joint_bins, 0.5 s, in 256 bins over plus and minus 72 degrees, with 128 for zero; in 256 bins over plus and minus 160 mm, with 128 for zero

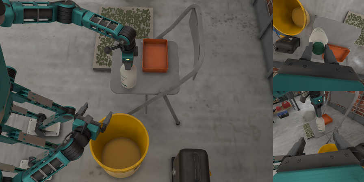R joints 18 26 -23 110 -106 62 -41, 453 -38 767, 29 86 -42, 95 -32 -1, 94. L joints 59 30 -56 66 -122 94 -150, 560 244 683, 1 0 -100, -6 100 0, 39. Torso joints 42. Camera 599 -463 1807, 0 45 -89, 100 3 2

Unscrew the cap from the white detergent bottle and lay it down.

134 109 114 96 129 117 103 255 124 123 126 155 127 139 151 78 127
